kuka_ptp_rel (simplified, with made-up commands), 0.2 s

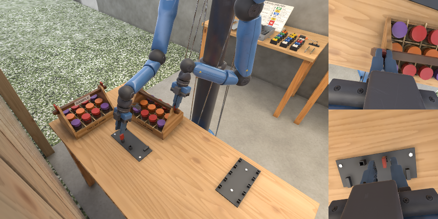R joints -17 21 69 -5 -71 17, 618 -75 939, 34 1 -94, 2 -100 0, 29. L joints -39 -18 130 -13 -98 41, 335 75 1032, 34 2 -94, 10 -100 1, 7. Torso joints 845. Base. Camera 960 576 1759, -53 -50 -69, -69 72 1

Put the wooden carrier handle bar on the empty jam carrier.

R: PTP_REL {A1 -0.05, A2 0.21, A3 -2.81, A4 -0.19, A5 2.54, A6 0.59}
L: GRIP(0.0)
